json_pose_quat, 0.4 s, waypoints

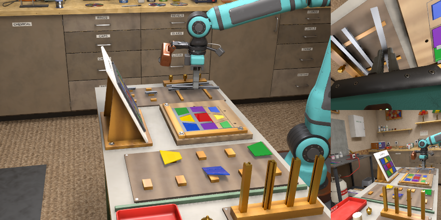R 453 -227 42, 0 0 -100, 49 87 0, 11. Camera 1216 969 571, -43 -80 -41, -89 46 1
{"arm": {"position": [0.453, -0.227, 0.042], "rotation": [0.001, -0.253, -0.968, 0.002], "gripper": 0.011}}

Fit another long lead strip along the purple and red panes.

{"arm": {"position": [0.478, -0.137, 0.056], "rotation": [0.000, -0.525, -0.851, -0.001], "gripper": 0.009}}
